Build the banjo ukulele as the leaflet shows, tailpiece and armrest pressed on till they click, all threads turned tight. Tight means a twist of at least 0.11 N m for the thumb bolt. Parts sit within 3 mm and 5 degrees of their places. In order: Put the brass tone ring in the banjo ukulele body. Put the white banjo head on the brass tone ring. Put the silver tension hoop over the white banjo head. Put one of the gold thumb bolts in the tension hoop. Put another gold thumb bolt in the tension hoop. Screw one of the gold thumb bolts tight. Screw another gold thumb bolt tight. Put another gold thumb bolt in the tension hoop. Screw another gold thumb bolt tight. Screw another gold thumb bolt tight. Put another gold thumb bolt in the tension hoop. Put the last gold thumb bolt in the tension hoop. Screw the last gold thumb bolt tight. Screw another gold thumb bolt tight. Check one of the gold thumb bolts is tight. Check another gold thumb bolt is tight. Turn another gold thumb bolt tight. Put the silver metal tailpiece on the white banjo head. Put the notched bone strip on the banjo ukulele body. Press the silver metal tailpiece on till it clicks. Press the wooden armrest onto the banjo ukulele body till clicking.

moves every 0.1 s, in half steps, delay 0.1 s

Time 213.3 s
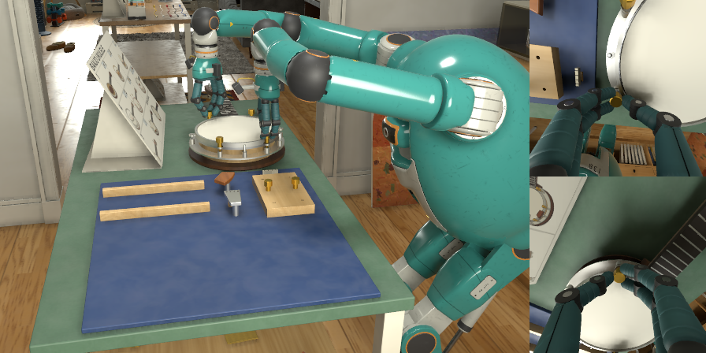C523 R463614630499600498576502565007t500487645i512511646m488511646e520569678 L502616587500600500485500599008t500513644i512489645m488488646e522563515

R502498504500610498500 L502498498500610500500
R502498504500610498500 L502498498500610500500
R502498502500612500500 L502498498500610500500
R502498502500612500500e502490504 L502498496502610500500
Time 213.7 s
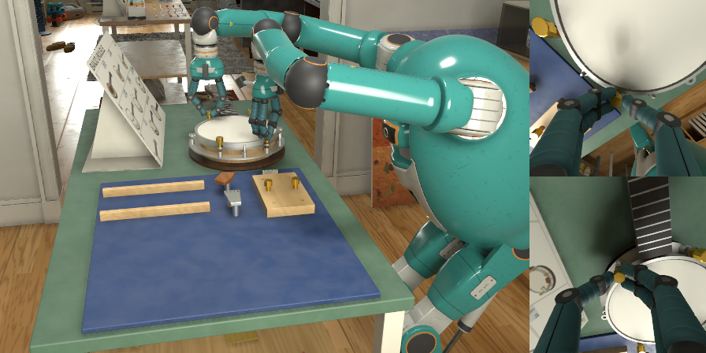C523 R463614630499600498599500487007t500487645i512511646m488511646e520568678 L502617587501600500563500577007t500513644i512489645m488488646e521566516

R502498502500610500500 L502498496500612500500
R502498502500610498500 L500498496500612500500
R504498502500610498500 L500498496500610500500e500502496
R504498500500612500500t500506498i500496499m500496499e504488502 L500498496500610500500t500494498i500503499m500504499
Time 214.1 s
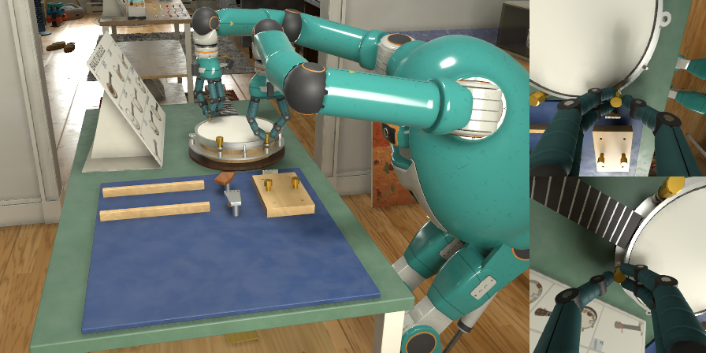C523 R463614631499600498557499418007t500487645i512511646m488512646e520567679 L502617587501600500600499505007t500513644i512489645m488488646e521569515

R504498500500612500500t500499500i500499500m500499500 L498498496500610500500t500501500i500500501m500501500
R502498500500586500500t500498500i500501500m500501500 L498498496500586500500t500502500i500499500m500499500
R502500500500544500500t500497500i500503500m500502500 L498498498500546500500t500502500i500498500m500497500
R500500500500490500500t500497499i500504499m500503499 L500500500500492500500
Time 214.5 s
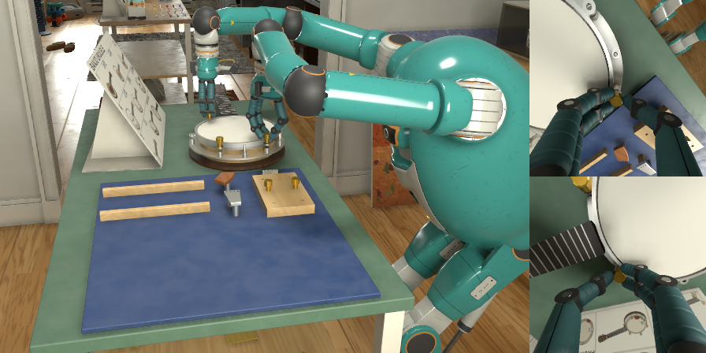C523 R464614631499600498484498401010t500485645i512512646m488513647e521565679 L502616586500600501576500435010t500515645i512487646m488487646e521569515

R498502500500436500500t500498500m500502499 L500502502500434500500
R498502498500402500500i500502500 L502502502500400500500i500500499
R498500498500390500500m500501500 L502500502500390500500
R498500500500388500500t500499500m500501500 L500500500500390500500
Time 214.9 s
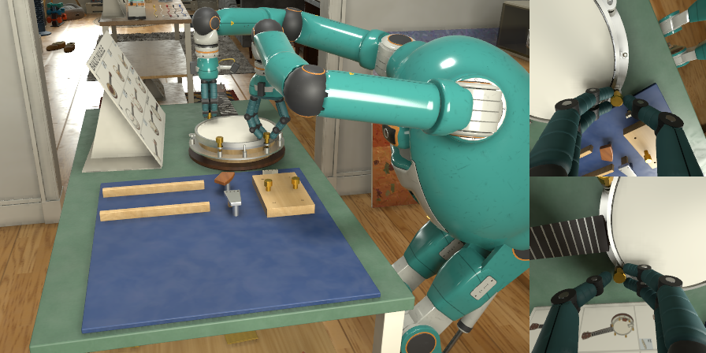C523 R464614631499600498521498402016t500483645i512515646m488516646e520566679 L502617586500600500594500466013t500516645i512486646m488485646e521569515

R500500500500388500500i500501500 L498500500500388500500
R500500498500390500500i500501500m500501500 L500500502500388500500
R498500496500390502500 L500500502500390500500e502482504
R498500498500390502500m500501501 L498500502500390500500
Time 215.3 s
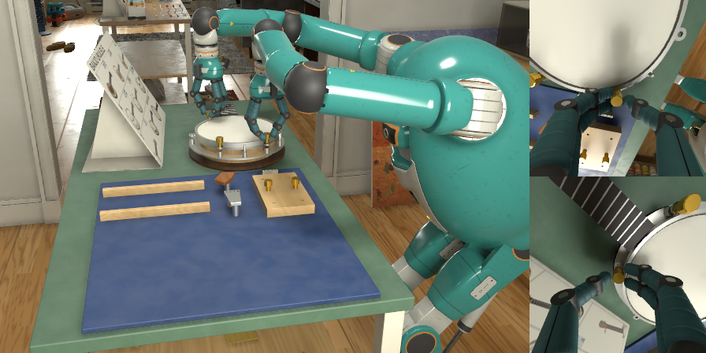C523 R463614630500600498591500459018t500482645i512517646m488517646e520568678 L502617587500600500583499556013t500516645i512486645m488485646e521566515

R500500500500390500500 L498498502500390500500
R502498498500388500500e500498500 L500498500500388500500
R502500498500388500500 L498500500500388500500i500499501
R500500498500390502500 L498500500500390500500
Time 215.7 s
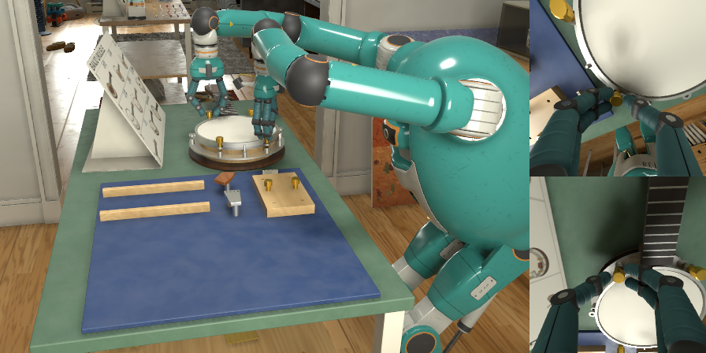C523 R464614630499600498591501541018t500482645i512517646m488518647e520569678 L502616587501600500513500599014t500516645i512486645m488485646e522563515

R500502500500390502500 L498500500500390500500i500499500
R502500500500390500500 L500500500500390500500
R502498500500390500500 L500500500500390500500
R502500498500388502500 L498500498498390500500
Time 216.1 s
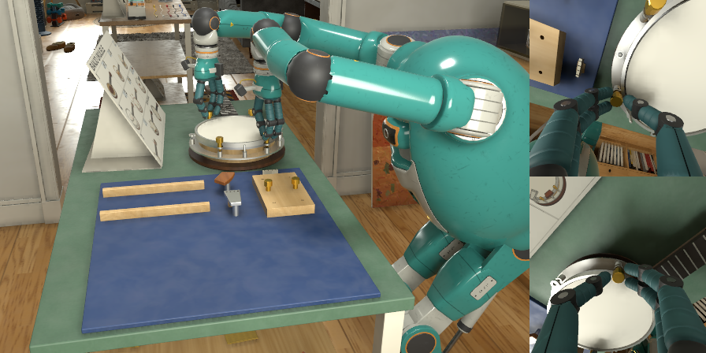C523 R464614630499600498541502591018t500482645i512517646m488518647e519570678 L502616587501600500444500583014t500516645i512485646m488485646e522562515

R502502500500388502500 L498500498498390500500e506476504
R502500500500390500500e500498500 L500500500500388500500
R502498502500390500500 L500500498500388500500t500501500i500499501m500499500
R500498500500390502500t500504501i500496501m500494500 L500500498500390500500t500496500i500502501m500504500
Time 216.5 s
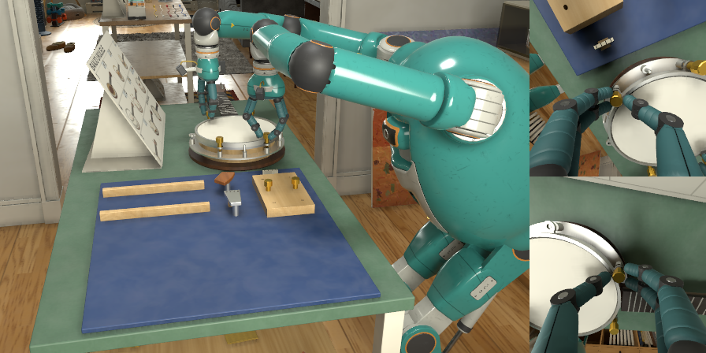C523 R464614630499600498460502592018t500482645i512517646m488518647e519571679 L501616587501600500401501514014t500516645i512485645m488485646e523557515

R500502502500390500500 L500500498500390500500
R500500502500388500500t500504500i500495500 L502500498500390500500t500497501i500504501
R502500502500388500500t500503499i500498499m500497499 L502500498500390500500t500499499i500501499m500500499
R502500502500414502500t500507497i500495498m500495498 L502500500500414500500t500494497i500504498m500503498
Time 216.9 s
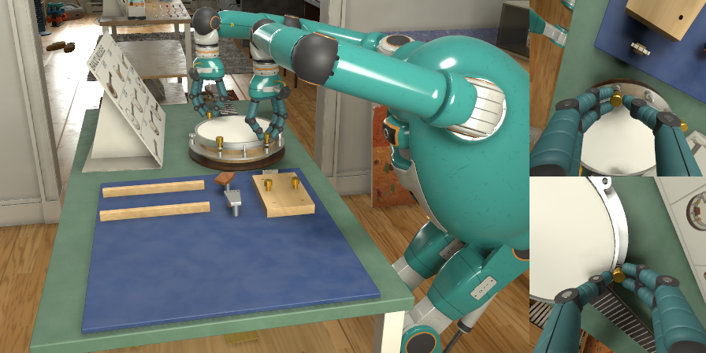C523 R464614630499600498405500532011t500485646i512514647m488513647e519571679 L501616586501600500423501436011t500515646i512486647m488487646e524554515

R500500500500460500500t500511495i500492496m500492496 L502500500500458500500t500489494i500506496m500507496
R500500498500490500500i500490496 Lt500491496i500504498m500506498
Rt500511495i500490496m500492497 Lt500492497i500503499m500505499
hold
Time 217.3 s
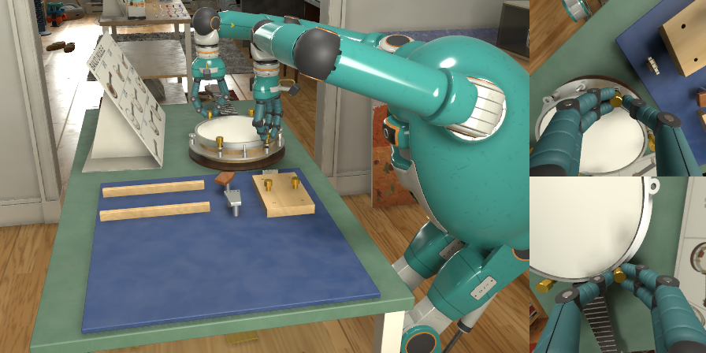C523 R464614630500600498400499493008t500487645i512513646m488511646e519572679 L501617586501600500453501412008t500513644i512488645m488487645e525552515

R500498498500526500500 L500498502500524500500i500504499
R500498498500570500500 L500498502500568500500t500491496i500505499m500506498
R500498498500600500500e500488498 L500498502500600500500t500489495i500506498m500507497
R498498498500608500500 L500498502500610500500
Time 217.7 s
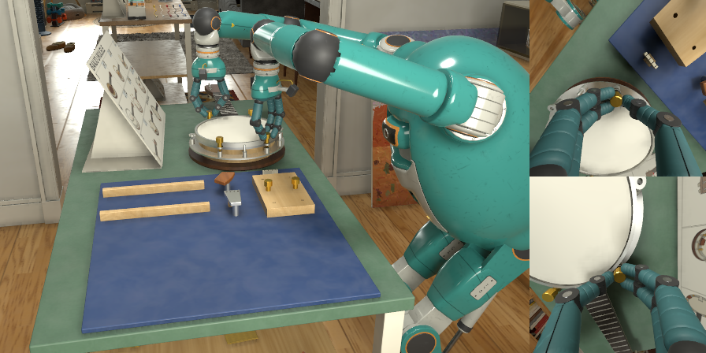C523 R464614630499600498402500518007t500487645i512512646m488511646e519572679 L501617586501600500434501425008t500514645i512488646m488488646e524553515

R498498500500610500500 L500498502500612500500t500488495i500506497m500508497
R498498500500612500500 L500498502500612500500
R498498500500612500500 L500498502500612500500i500506498
R498498500500610500500 L500498502500610500500
